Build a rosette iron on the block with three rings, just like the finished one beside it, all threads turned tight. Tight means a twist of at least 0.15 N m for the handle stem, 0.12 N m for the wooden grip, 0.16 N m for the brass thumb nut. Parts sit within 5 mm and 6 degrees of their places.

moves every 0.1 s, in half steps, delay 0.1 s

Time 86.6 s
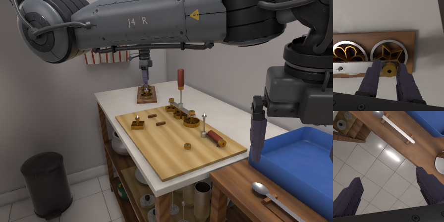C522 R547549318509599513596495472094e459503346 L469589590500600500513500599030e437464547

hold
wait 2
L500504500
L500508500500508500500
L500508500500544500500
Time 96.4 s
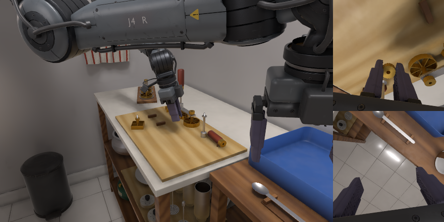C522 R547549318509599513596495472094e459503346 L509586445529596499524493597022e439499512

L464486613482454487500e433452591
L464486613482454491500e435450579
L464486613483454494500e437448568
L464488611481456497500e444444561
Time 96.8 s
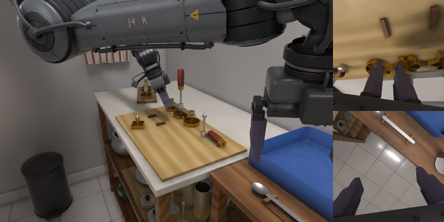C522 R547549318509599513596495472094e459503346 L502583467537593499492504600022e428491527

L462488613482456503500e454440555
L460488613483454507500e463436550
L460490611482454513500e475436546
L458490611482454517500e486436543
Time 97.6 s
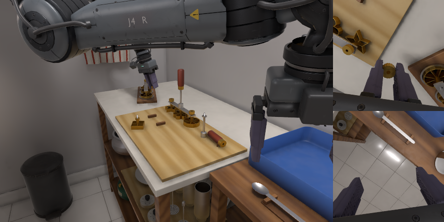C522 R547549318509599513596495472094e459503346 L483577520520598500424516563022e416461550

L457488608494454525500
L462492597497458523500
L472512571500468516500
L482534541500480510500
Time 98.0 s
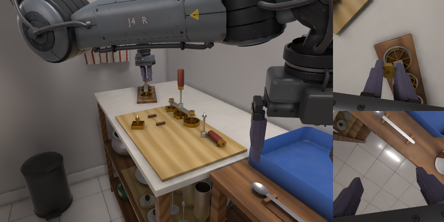C522 R547549318509599513596495472094e459503346 L475575541504600500407504536022e417455552

L492538517
L499530504
L500516500502500500500
hold
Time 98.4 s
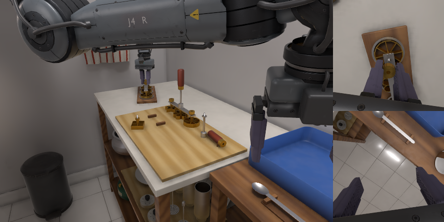C522 R547549318509599513596495472094e459503346 L472582546500600499404500527022e418462549

hold
L500506498
L497514496
L499516496
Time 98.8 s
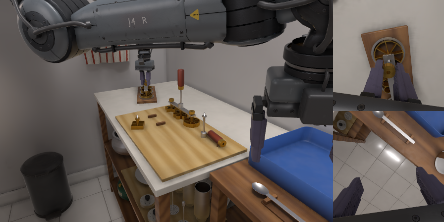C522 R547549318509599513596495472094e459503346 L472584546500600500404500527022e418463549

L500514500
L500514500
L500512500
L500506500
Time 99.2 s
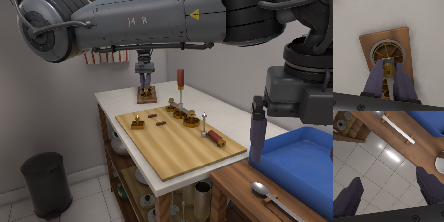C522 R547549318509599513596495472094e459503346 L472587546500600500404500527022e418466547

hold
L500500500
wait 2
L500504500
L500508500
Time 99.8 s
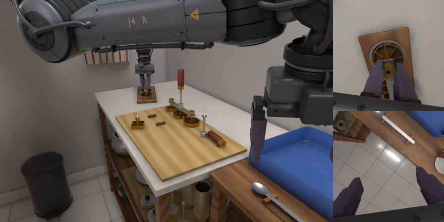C522 R547549318509599513596495472094e459503346 L472588546500600500404500527022e418467547

L500508500
L500508500500506500500
L500508500500544500500
L500508500500586500500
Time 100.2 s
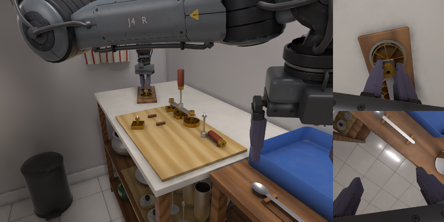C522 R547549318509599513596495472094e459502346 L472588546500600500406500533022e419466547

L500508500500604498500
L500508500500608498500
L502508500500608500500
L502508500500608500500
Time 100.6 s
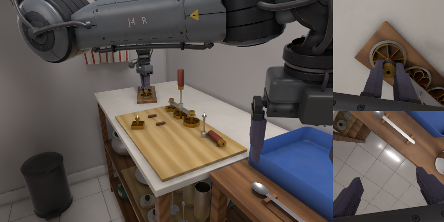C522 R547549318509599513596495472094e459503346 L472588546500600499448501585022e422463549

L502508500500608498500
L502508500502608498500
L502508500502606498500
L502506498500606500500
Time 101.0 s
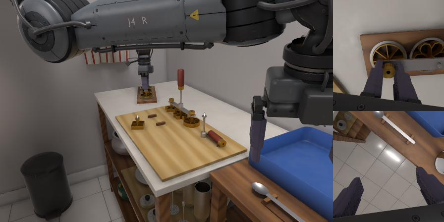C522 R547549318509599513596495472094e459503346 L472589546500600500536500593022e426460550

L502506498500608500500
L502506498500608498500
L502506498500608498500
L502506498500608500500
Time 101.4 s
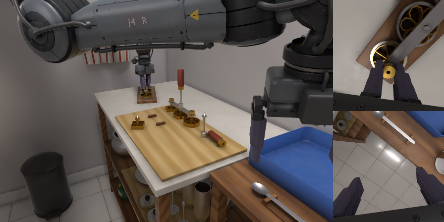C522 R547549318509599513596495472094e459503346 L472589546500600500593500538022e428458551

L502506498500608498500
L501506496500608498500
L499506496500608500500
L499506496500608500500
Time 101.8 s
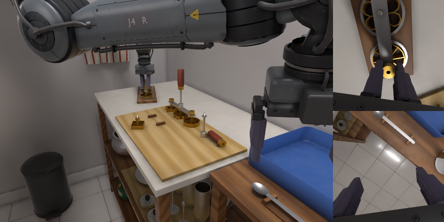C522 R547549318509599513596495472094e459503346 L472589546500600500595500468022e430457551

L499506496500608498500
L499506496500608498500
L499506496500608500500
L498506498500608500500
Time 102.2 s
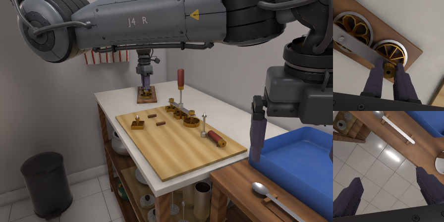C522 R547549318509599513596495472094e459503346 L472589546500600500541500409022e432456552

L498506498500608500500
L498506498500608500500
L498506498500608500500
L498506498500608500500
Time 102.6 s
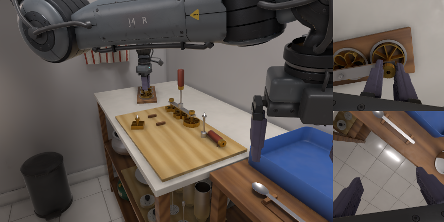C522 R547549318509599513596495472094e459503346 L472589546500600500452500412022e434455552

L498506498500608500500
L498506498500600500500
L498506500500562500500
L498506500500522500500
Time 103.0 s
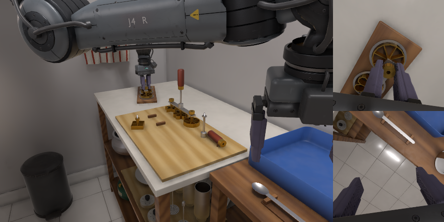C522 R547549318509599513596495472094e459503346 L472589546500600500407500463022e435454552

hold
hold
L498506500500500500510
L498506500500500500509
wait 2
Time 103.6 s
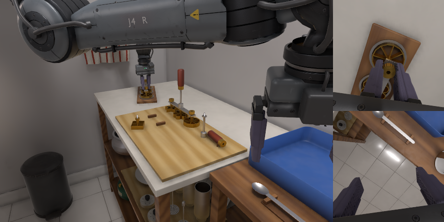C522 R547549318509599513596495472094e459503346 L472589546500600500404500472022e435454552

hold
hold
L500500500500476500500
L500500500500432500500
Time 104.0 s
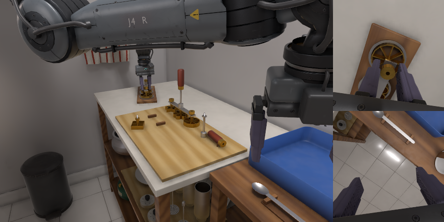C522 R547549318509599513596495472094e459503346 L472589546500600500404500472031e435454552

L500498500500402500500
L500496502500392500500
L500496502500392500500
L500498500500392500500
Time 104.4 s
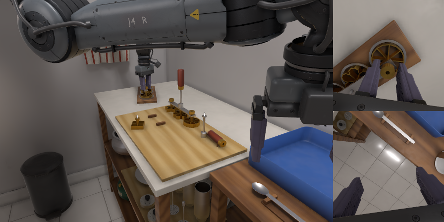C522 R547549318509599513596495472094e459503346 L472589546500600500450500413031e433455552

L500500500500390500500e498500500
L502500500500390500500
L502500500500392500500
L498500500500392500500
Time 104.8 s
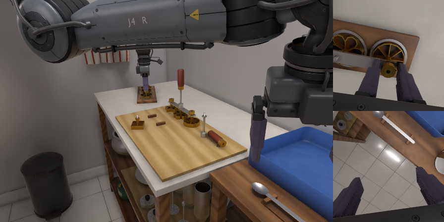C522 R547549318509599513596495472094e459503346 L472589546500600500521500402031e433455552

L500500500500392500500
L500500500500390500500
L500500500500390500500
L500500500498392500500
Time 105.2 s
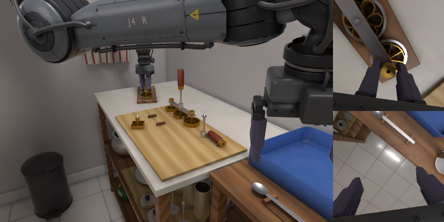C522 R547549318509599513596495472094e459503346 L472589546501600500587500450031e431456552

L500500500498392500500
L500500500500392502500
L500502498500392502500
L500502500500392500500
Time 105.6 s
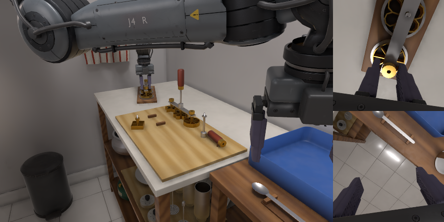C522 R547549318509599513596495472094e459503346 L472589546500600500595500530031e429458551

L500500500500392500500
L500500500500392500500
L500500500500390500500
L500500500500390500500
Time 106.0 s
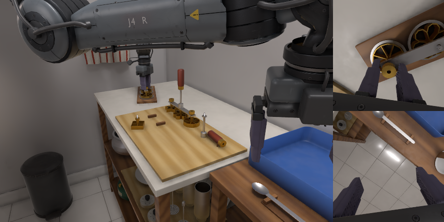C522 R547549318509599513596495472094e459503346 L472589546500600500542500591031e426460550

L500500500500392500500e491508497
L500500500498392500500
L502500500498392500500
L500500500500392500500
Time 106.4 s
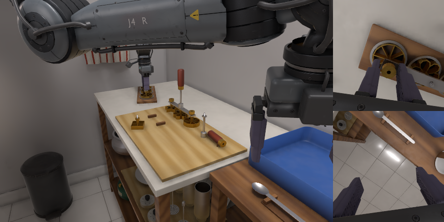C522 R547549318509599513596495472094e459503346 L472589546500600500460501592031e423462550

L500500500500416500469
L500500498500460500500
L500500500
hold
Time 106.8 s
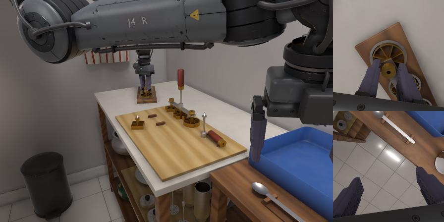C522 R547549318509599513596495472094e459503346 L472589546500600500416500554031e420465548

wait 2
L500502500
L500506500
L500508500500524500500
L500508500500570500500
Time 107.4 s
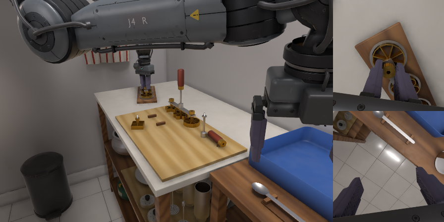C522 R547549318509599513596495472094e459503346 L472589546500600500416500554023e420465548

L500508500500600500500
L500508500500608500500
L500508500500610500500
L500508500500610500500
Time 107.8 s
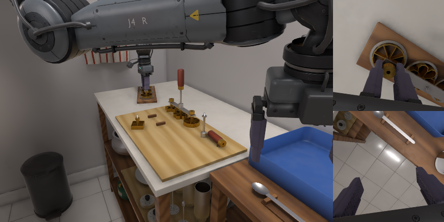C522 R547549318509599513596495472094e459503346 L472589546500600500466501594023e423462549

L500508500500610500500
L500508498500610500500
L500508498500610498500
L500508498500610498500
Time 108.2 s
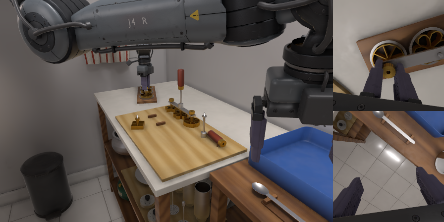C522 R547549318509599513596495472094e459503346 L472589546500600500547501588023e427460550

L500508498502610500500
L500508498502612500500
L500508498500612500500
L500508498500610500500
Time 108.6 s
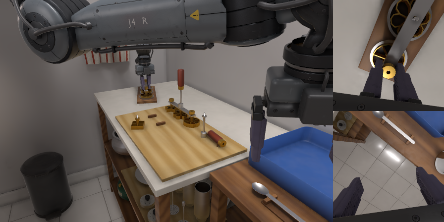C522 R547549318509599513596495472094e459503346 L472589546500600500599500514023e430458551

L500508498500610498500
L498508498500610498500
L498508498500610500500
L498508498500610500500
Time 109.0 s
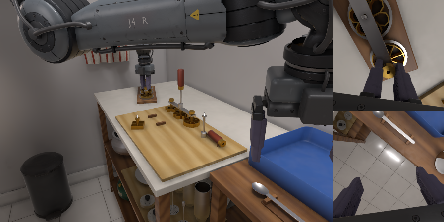C522 R547549318509599513596495472094e459503346 L472589546500600500577500436023e431456552

L498508498500610500500
L498506498500610500500
L498506498500610500500
L498506498500612500500
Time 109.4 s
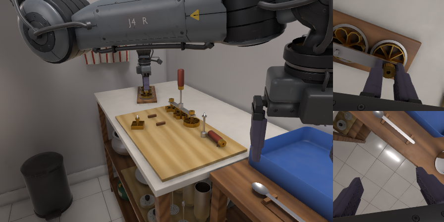C522 R547549318509599513596495472094e459503346 L473589546500600500505500400023e433455552

L498506498500612500500
L498506498500610500500
L498506500500610500500
L498506500500610498500
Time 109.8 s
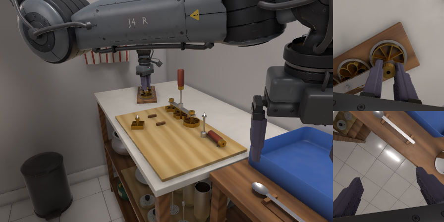C522 R547549318509599513596495472094e459503346 L473589546500600500429500430023e435454552

L498506500500586498500
L498506500500542500500
hold
hold
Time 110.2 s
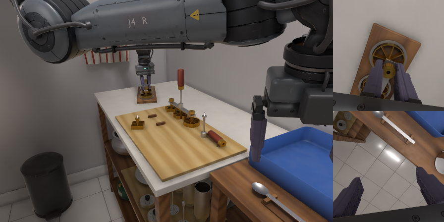C522 R547549318509599513596495472094e459503346 L472589546500600499404500471023e435454552

L498506500500500500510
L498506500500500500508
hold
hold
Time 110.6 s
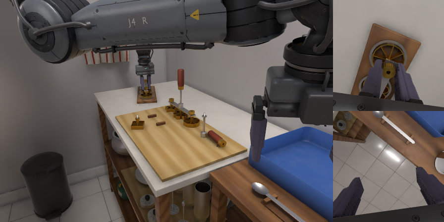C522 R547549318509599513596495472094e459503346 L472589546500600499404500472032e435454552

L500502500500494500500
L500500502500454500500
L500500500500412500500
L500498500500394500500e500498500
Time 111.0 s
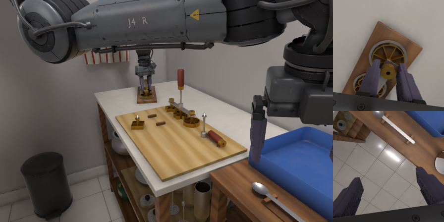C522 R547549318509599513596495472094e459503346 L472590546500600499414500449031e435455552

L500496500500392500500
L502496502500392500500
L498498500500392502500
L500498498500392502500
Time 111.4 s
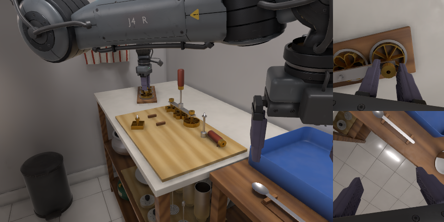C522 R547549318509599513596495472094e459502346 L472589546500600500479500402031e434454552

L500498500500392500500
L500500500500390500500
L500500500500390500500
L500500500500392500500
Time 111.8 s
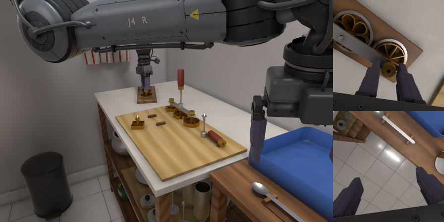C522 R547549318509599513596495472094e459503346 L472589546500600500567500426031e432456552

L500500500500392500500
L500500500500390500500
L500500500500392500500
L500500500500392500500
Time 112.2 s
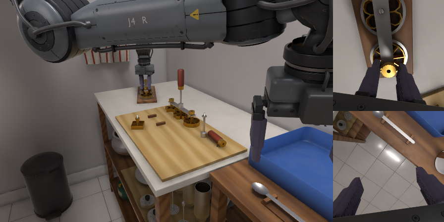C522 R547549318509599513596495472094e459503346 L472589546500600500599500489031e430457551

L500500500500392500500
L500500500498392500500
L500500500498390500500
L500500500500392502500
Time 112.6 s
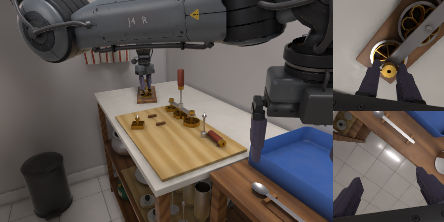C522 R547549318509599513596495472094e459503346 L472589546501600499575500566031e428458551

L500500500500392502500
L500502500500390500500
L500502500500392500500e491506497
L500500500500392500500
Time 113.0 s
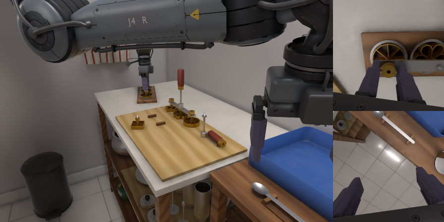C522 R547549318509599513596495472094e459503346 L472589546500600500501500600031e426461550

L502498500500398500469
L498500498500438500500
L500500500500480500500
hold
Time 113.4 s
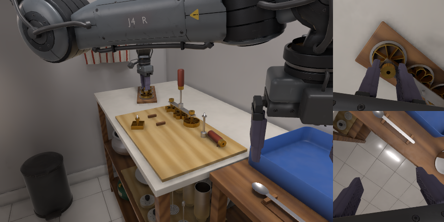C522 R547549318509599513596495472094e459503346 L472589546500600500445500584031e424462549

hold
L500500500
hold
L500504500
L500508500500508500500
L500508500500546500500
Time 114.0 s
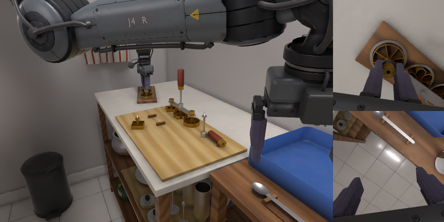C522 R547549318509599513596495472094e459502346 L472589546500600500446500584023e424462549

L500508500500588500500
L500508500500606500500
L500508498500608500500
L500508498500610500500
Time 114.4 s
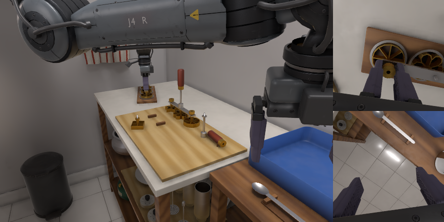C522 R547549318509599513596495472094e459502346 L472589546500600500497500600023e426461550

L500508498500610498500
L500508498500610498500
L500508498500612500500
L499508496500610500500
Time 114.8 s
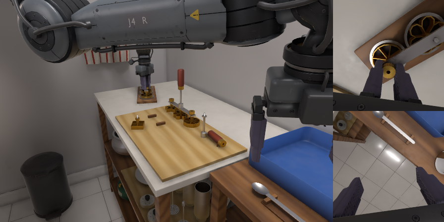C522 R547549318509599513596495472094e459503346 L472589546500600500572500570023e428458551

L499508496500610500500
L497508496500612500500
L497508496500610498500
L497508496500610498500
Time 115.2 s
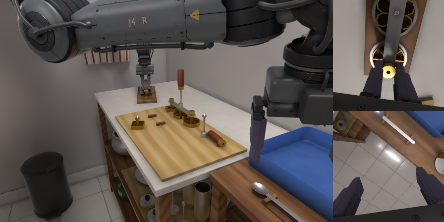C522 R547549318509599513596495472094e459503346 L473589546500600500600500493023e430457551

L497508496500610500500
L497508496500612500500
L495508497500612500500
L495508497500610500500
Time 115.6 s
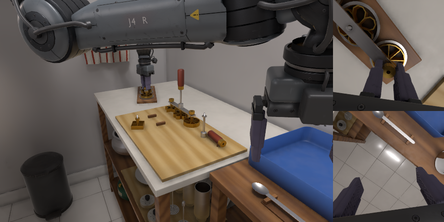C522 R547549318509599513596495472094e459503346 L473589546500600500553500415023e433456552

L495506497500610500500
L496506499500610498500
L496506499500610498500
L496506499500612500500
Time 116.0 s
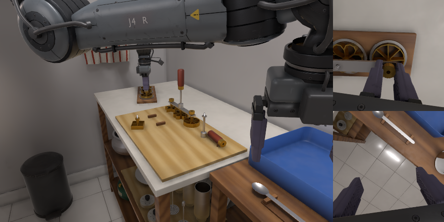C522 R547549318509599513596495472094e459503346 L473589546500600499484500401023e434455552

L496506499502612500500
L496506499502610500500
L496506501500602500500
L496506501500564500500
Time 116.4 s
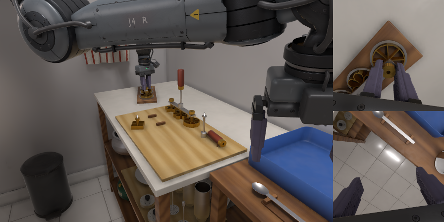C522 R547549318509599513596495472094e459503346 L473589546501600500411500454023e436454552

hold
hold
L496506501500502500500
hold
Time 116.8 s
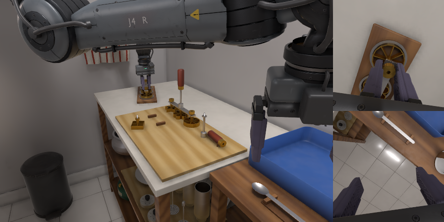C522 R547549318509599513596495472094e459503346 L473589546501600499404500471023e436454552

hold
L496506501500500500510
L496506501500500500508
hold
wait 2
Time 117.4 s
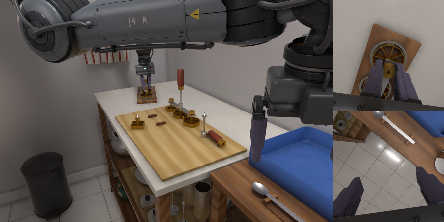C522 R547549318509599513596495472094e459503346 L472589546500600499404500472028e436454552

hold
L502500500500494500500
L500500500500454502500
L500500500500412502500
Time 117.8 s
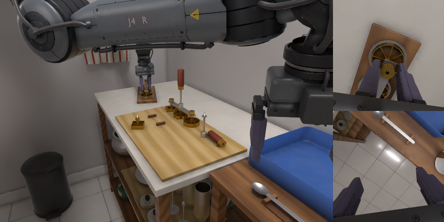C522 R547549318509599513596495472094e459503346 L472590546500600499406500465031e436454552

L500498500500396500500
L500496500500392500500
L500498502500390500500
L500498500500392500500e498500500
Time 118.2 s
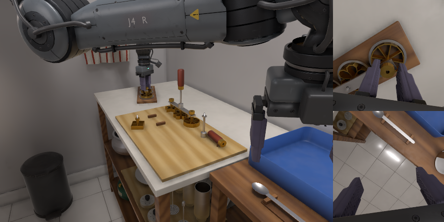C522 R547549318509599513596495472094e459503346 L472589546500600499450500413031e434455552

L500498500500392500500
L502498500500390500500
L498500500500392502500
L498500500500392502500
